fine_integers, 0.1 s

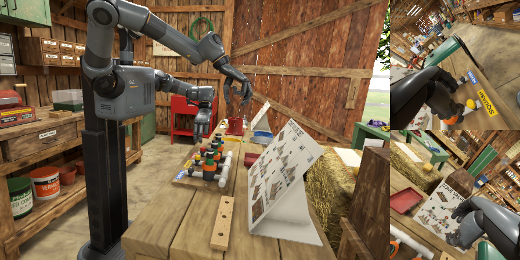R 608 -79 334, 0 -1 -100, 98 18 0, 37, tips 17 20 124, 26 74 125, 6 74 124, -13 41 66. L 440 -3 145, 1 -1 -100, -25 97 -2, 39, tips 17 -19 124, 26 -75 125, 6 -74 124, -13 -42 61. Base. Camera 784 -913 431, -36 90 -25, 92 38 4
60783,-7870,33400,20129,24055,-52,3717,1685,1999,12367,2597,7382,12511,560,7351,12445,-1314,4052,6625,44028,-310,14459,-3970,31077,-251,3853,1698,-1935,12364,2605,-7451,12457,560,-7426,12442,-1340,-4205,6065,0,0,0

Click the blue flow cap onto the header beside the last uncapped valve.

60789,-7849,33378,20129,24056,-59,3720,1672,1976,12357,2604,7409,12518,560,7322,12452,-1322,4051,6636,44420,451,19345,-4937,31058,-213,3979,1702,-1801,12358,2634,-7502,12455,560,-7526,12438,-1340,-4105,6565,1,0,4
